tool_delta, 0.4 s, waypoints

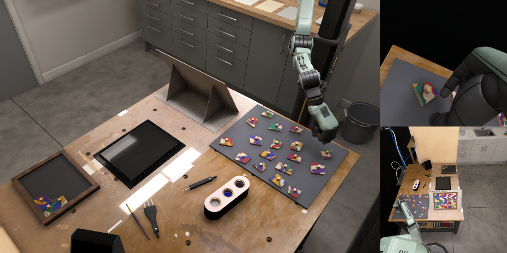R 551 938 909, 0 100 2, 52 1 -85, 17, tips 19 31 149, 20 81 150, 8 53 89, -13 48 80. Base. Camera 1027, 0 69 72, 100 0 0

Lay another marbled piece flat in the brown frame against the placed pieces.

R518546525499499494501t500500500i500500500m500500500r500500500 B500500500
